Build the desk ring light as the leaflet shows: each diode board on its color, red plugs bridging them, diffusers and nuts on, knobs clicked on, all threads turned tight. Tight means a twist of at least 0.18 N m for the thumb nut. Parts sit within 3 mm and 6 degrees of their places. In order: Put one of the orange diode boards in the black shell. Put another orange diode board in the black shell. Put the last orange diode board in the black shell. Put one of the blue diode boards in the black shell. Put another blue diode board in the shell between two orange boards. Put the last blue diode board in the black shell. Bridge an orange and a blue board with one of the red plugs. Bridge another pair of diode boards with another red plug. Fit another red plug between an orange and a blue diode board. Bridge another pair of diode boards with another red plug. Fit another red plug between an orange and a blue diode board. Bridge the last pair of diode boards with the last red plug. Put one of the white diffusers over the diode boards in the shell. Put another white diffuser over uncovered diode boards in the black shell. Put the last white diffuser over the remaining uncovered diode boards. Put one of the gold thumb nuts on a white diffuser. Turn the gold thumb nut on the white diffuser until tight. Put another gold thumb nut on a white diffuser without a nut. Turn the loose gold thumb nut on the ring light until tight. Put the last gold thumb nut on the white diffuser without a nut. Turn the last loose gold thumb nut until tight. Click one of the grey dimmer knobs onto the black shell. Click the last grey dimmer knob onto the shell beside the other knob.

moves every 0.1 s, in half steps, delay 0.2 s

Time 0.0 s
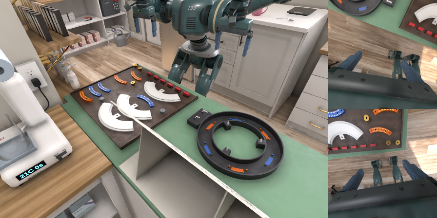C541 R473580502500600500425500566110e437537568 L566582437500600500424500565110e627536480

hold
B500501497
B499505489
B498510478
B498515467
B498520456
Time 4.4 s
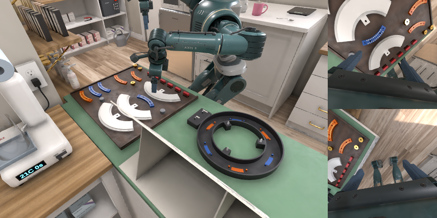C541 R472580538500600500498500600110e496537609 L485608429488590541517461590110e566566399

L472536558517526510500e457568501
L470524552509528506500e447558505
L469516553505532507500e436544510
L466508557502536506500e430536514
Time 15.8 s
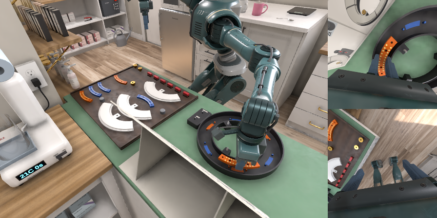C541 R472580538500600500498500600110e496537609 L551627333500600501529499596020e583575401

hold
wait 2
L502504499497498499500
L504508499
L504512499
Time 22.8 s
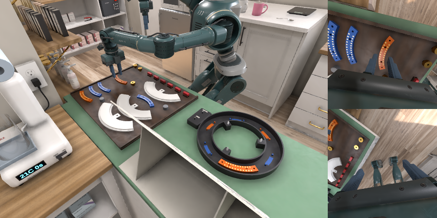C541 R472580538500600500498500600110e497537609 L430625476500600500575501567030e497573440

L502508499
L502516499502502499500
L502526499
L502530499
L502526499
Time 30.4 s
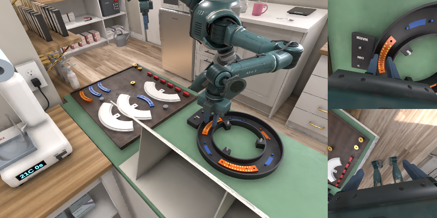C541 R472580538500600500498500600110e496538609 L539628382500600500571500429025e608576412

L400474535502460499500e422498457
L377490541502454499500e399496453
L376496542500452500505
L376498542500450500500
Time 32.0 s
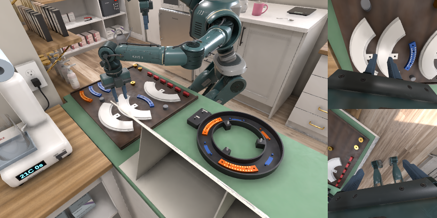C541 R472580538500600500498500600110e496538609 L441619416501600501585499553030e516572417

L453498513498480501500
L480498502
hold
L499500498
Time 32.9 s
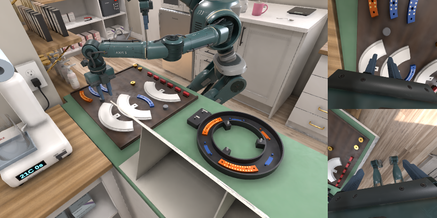C541 R472580538500600500498500600110e495538609 L430619420500600500576500565030e503571429

B543476500
B550472500
B552471501
B549473501
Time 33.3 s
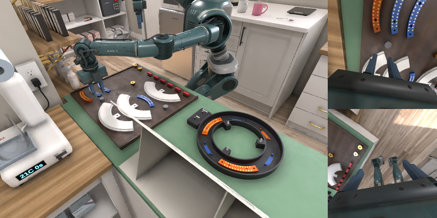C541 R454580547500600500498500600110e478538618 L412619429500600500576500565030e486571438

B542476500
B532482500
B519490500
hold
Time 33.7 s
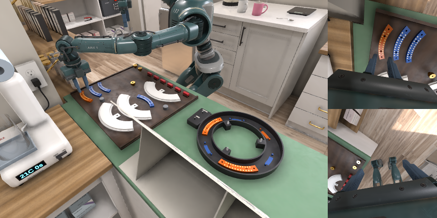C541 R437580556500600500498500600110e460538628 L395619438501600500576499565030e468571448

hold
L502498499
hold
hold
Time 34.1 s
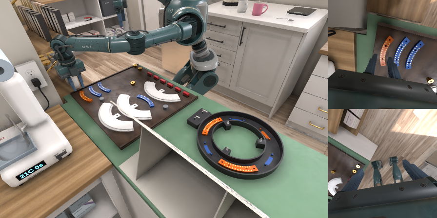C541 R434580558500600500498500600110e458538629 L392619439500600500575500566030e466571448

hold
hold
L500512500
L500522500
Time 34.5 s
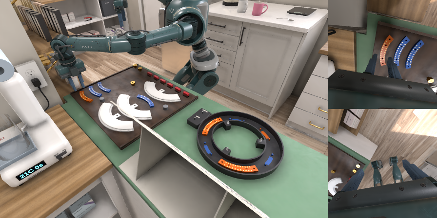C541 R434580558500600500498500600110e458538629 L392619439500600500576500566030e466571449

L502528499
L502524499
L500514500
L500506500
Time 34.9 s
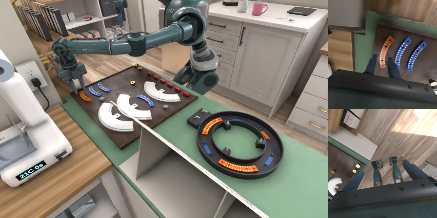C541 R434580558500600500498500600110e458538629 L392624439500600500576500565030e466574448

hold
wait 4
L503508501
L503516501
L503526501498500501500
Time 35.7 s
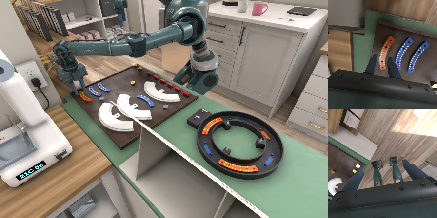C541 R434580558500600500498500600110e458538629 L392625439500600500576500565030e467574448

L503530501
L503530501
L501524502
L500514500
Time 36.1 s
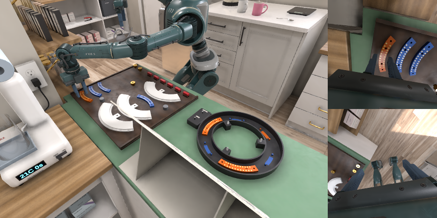C541 R434580558500600500498500600110e458538629 L393630440500600499576501565030e468577446

L500508500
hold
hold
L500500500500500500480
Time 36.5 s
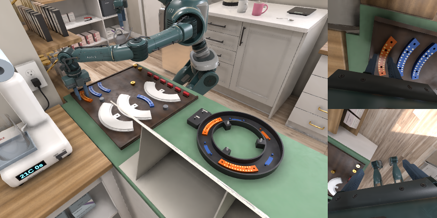C541 R434580558500600500498500600110e458538629 L393633440500600499576501566030e468578446

hold
hold
hold
hold
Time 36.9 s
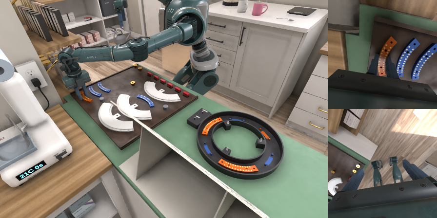C541 R434580558500600500498500600110e458538629 L393633440500600499576501566020e468578446

hold
L500484500
L502466499500498500500
L520446494500492500500
L543438485502484499500
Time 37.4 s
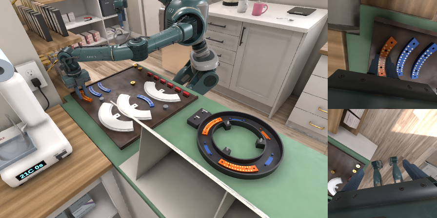C541 R434580558500600500498500600110e458538629 L393630439500600499575501566020e468577446

L574452473503472501500e576480434
L603474466503460501500
L620492459502454499500
L624498458502452499500
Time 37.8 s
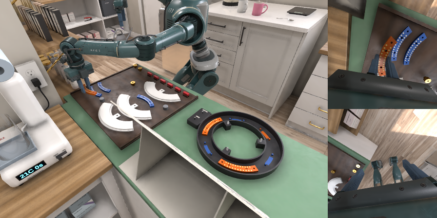C541 R434580558500600500498500600110e458537629 L407620434499600499561501579020e483573433

L623500457502452499500
L625500456502452499500
L625502456503452498500
L626502457503452498500
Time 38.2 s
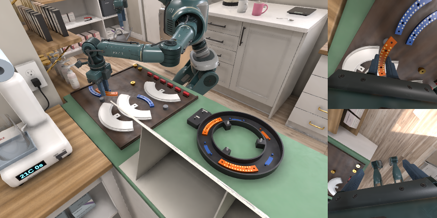C541 R434580558500600500498500600110e458537629 L433620425499600499531501595020e508574421

L625500456501450497500
L625500456501450497500e619498501
L623500457502452499500e619504511
L623500457502452499500e617506522
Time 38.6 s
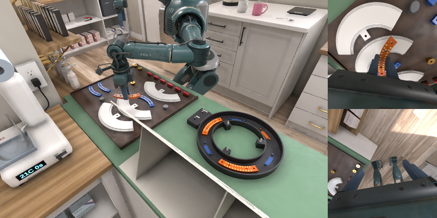C541 R434580558500600500498500600110e458538629 L462620414500600500491500600020e534573419

L624500454500452500500e611502531
L622500455500452500500e605502537
L622500455500452500500e594502542
L622500455502452499500e588500547
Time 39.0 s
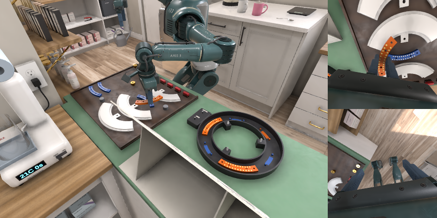C541 R434580558500600500498500600110e458538629 L485620406499600500461500592020e558574425

L622500455501452497500e577500549
L622498455499452498500e570502549
L622498455499452498500e561502550
L622498455500454500500e551502545
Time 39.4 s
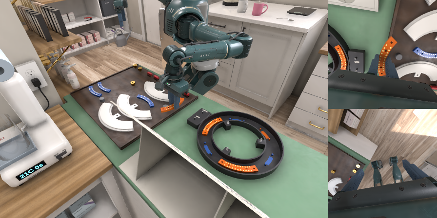C541 R434580558500600500498500600110e458538629 L511620396500600500431500573020e575574435

L622500455500454500500
L624500454500452500500
L622500455499452498500
L624500454499452498500
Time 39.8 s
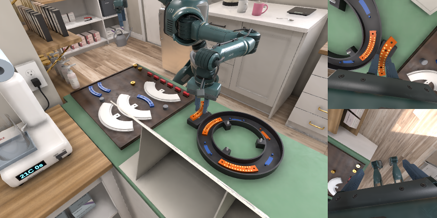C541 R434580558500600500498500600110e458538629 L537620387499600500411499545020e585574444

L622500455499452498500
L624498454499452498500
L622500455499454498500
L619502455499454498500
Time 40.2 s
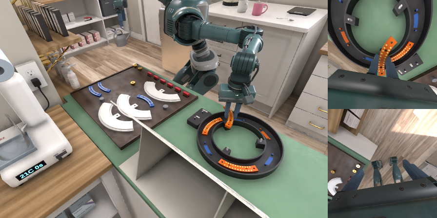C541 R434580558500600500498500600110e458538629 L563620377500600500401500511020e588573448

L605514459499458498500
L588526466499466498500
L556534479499480498500
L524532489499492498500
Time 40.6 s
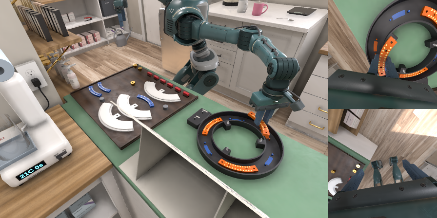C541 R434580558500600500498500600110e458538629 L586623369499600501402499480020e584573444

L504520495499498498500
hold
hold
hold
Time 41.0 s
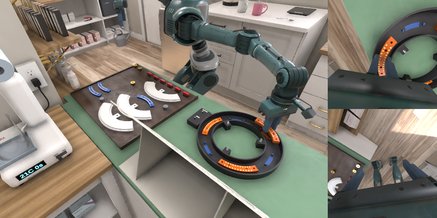C541 R434580558500600500498500600110e458538629 L589627368500600500403500477020e583575443

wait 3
L498504504
L497508507498498501500
L497512507
L498516504
L499518503
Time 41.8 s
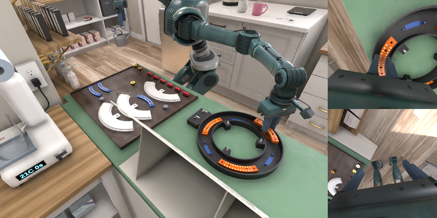C541 R434580558500600500498500600110e458538629 L588628368500600499403500476020e585576444

L501518502
L500516500
L500514500
L500512500
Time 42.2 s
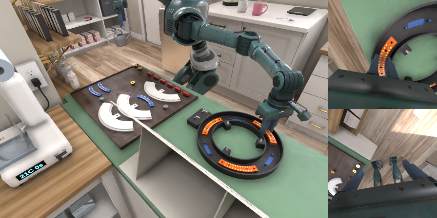C541 R434580558500600500498500600110e458538629 L588632369500600499403499476020e585578444

L500512500
L500508500
hold
hold
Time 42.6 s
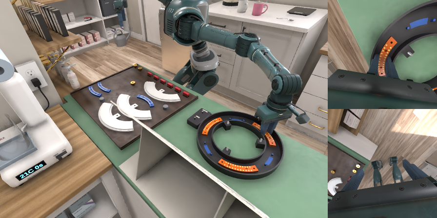C541 R434580558500600500498500600110e458538629 L588634369500600499403500476020e585579444

L500500500
hold
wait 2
L500500500500500500510
L500500500500500500505
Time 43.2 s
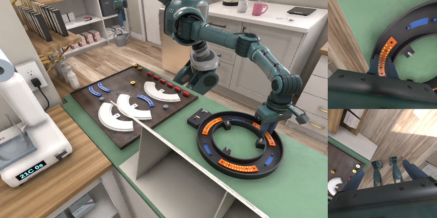C541 R434580558500600500498500600110e458538629 L588634369500600499403500476020e585579444

hold
hold
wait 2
L500486500
L498470501
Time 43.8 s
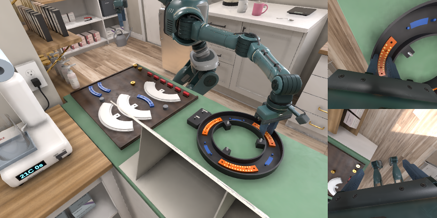C541 R434580558500600500498500600110e458538629 L588634369500600499403500476025e585579444

L489448505500506500500
L473434514500512500500
L435450533500528500500
L403476550502542499500
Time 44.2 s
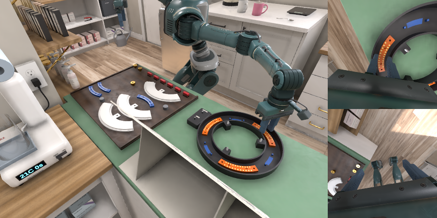C541 R434580558500600500498500600110e458538629 L587627370500600499402500479025e586575446

L384494558502548499500
L378500559501550502505e511522516
L379502561501552502500e502526503
L379502561501552502500e497520495
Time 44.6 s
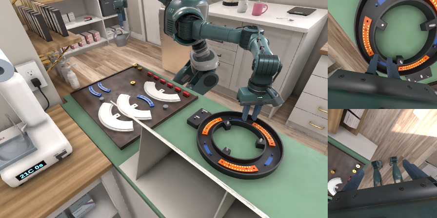C541 R434580558500600500498500600110e458538629 L567621380501600499400501508026e591575451

Re500500500 L379502561501552502500e491512487
L379500561501552502500e481508476
L378500559503552501500e476502468
L379504561503552501500e467502459
